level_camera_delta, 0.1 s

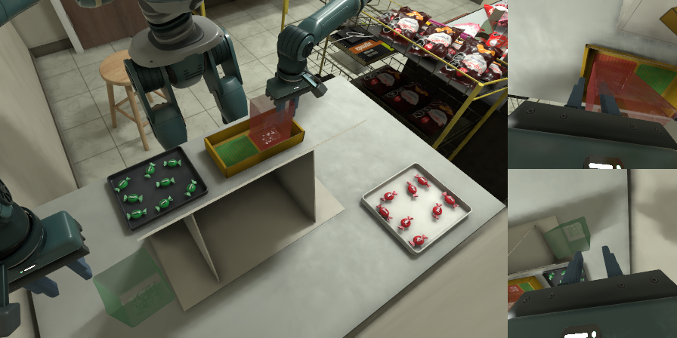R -262 454 133, 0 100 -1, -85 -1 -53, 36. L 93 582 607, 0 100 1, -85 0 -52, 28. Base. Camera 652, 1 81 59, 100 -1 0

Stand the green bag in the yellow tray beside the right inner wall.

R517522498500492500500 L500447499500500500500 B500500500
